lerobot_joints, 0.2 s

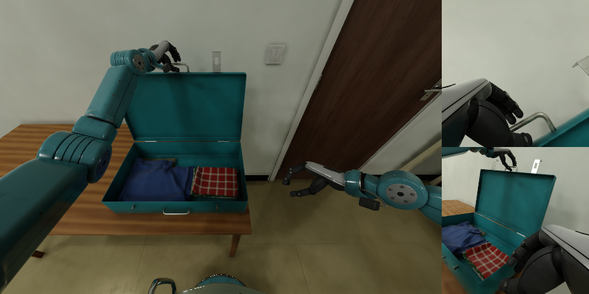R joints 0 77 -19 128 89 -25 15, 369 -212 253, -6 59 -81, 93 34 17, 21, tips 15 29 125, 21 64 126, 4 64 125. L joints 73 11 -22 52 37 -34 7, 791 174 466, 63 -34 -70, -74 0 -67, 26, tips 15 -26 125, 21 -67 126, 4 -67 125. Torso joints 379. Base. Head 0 46. Camera 126 0 677, 70 0 -72, 0 -100 0
{"right_j1.pos": 0.1, "right_j2.pos": 77.5, "right_j3.pos": -18.5, "right_j4.pos": 127.6, "right_j5.pos": 89.1, "right_j6.pos": -25.5, "right_j7.pos": 14.6, "right_grip.pos": 21, "right_thumb_x.pos": 15.0, "right_thumb_y.pos": 28.7, "right_thumb_z.pos": 124.9, "right_index_x.pos": 21.0, "right_index_y.pos": 64.2, "right_index_z.pos": 125.6, "right_middle_x.pos": 4.4, "right_middle_y.pos": 64.4, "right_middle_z.pos": 125.0, "left_j1.pos": 72.6, "left_j2.pos": 11.5, "left_j3.pos": -22.4, "left_j4.pos": 51.6, "left_j5.pos": 36.6, "left_j6.pos": -34.5, "left_j7.pos": 6.6, "left_grip.pos": 27, "left_thumb_x.pos": 15.0, "left_thumb_y.pos": -26.4, "left_thumb_z.pos": 124.7, "left_index_x.pos": 21.1, "left_index_y.pos": -67.5, "left_index_z.pos": 125.9, "left_middle_x.pos": 4.2, "left_middle_y.pos": -67.5, "left_middle_z.pos": 125.1, "t1.pos": 379.3, "forward.pos": 0.0, "left.pos": 0.0, "turn_left.pos": 0.0, "pan.pos": 0.0, "tilt.pos": 45.7}

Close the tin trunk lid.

{"right_j1.pos": 0.1, "right_j2.pos": 77.5, "right_j3.pos": -18.5, "right_j4.pos": 127.6, "right_j5.pos": 89.2, "right_j6.pos": -25.5, "right_j7.pos": 14.6, "right_grip.pos": 22, "right_thumb_x.pos": 15.1, "right_thumb_y.pos": 29.0, "right_thumb_z.pos": 124.3, "right_index_x.pos": 21.0, "right_index_y.pos": 64.6, "right_index_z.pos": 125.9, "right_middle_x.pos": 4.4, "right_middle_y.pos": 64.0, "right_middle_z.pos": 124.8, "left_j1.pos": 72.6, "left_j2.pos": 11.5, "left_j3.pos": -22.4, "left_j4.pos": 51.6, "left_j5.pos": 36.6, "left_j6.pos": -34.5, "left_j7.pos": 6.6, "left_grip.pos": 16, "left_thumb_x.pos": 15.0, "left_thumb_y.pos": -32.6, "left_thumb_z.pos": 124.1, "left_index_x.pos": 21.1, "left_index_y.pos": -60.5, "left_index_z.pos": 124.9, "left_middle_x.pos": 4.1, "left_middle_y.pos": -62.5, "left_middle_z.pos": 125.1, "t1.pos": 379.3, "forward.pos": 0.1, "left.pos": 0.2, "turn_left.pos": 0.0, "pan.pos": 0.0, "tilt.pos": 45.6}
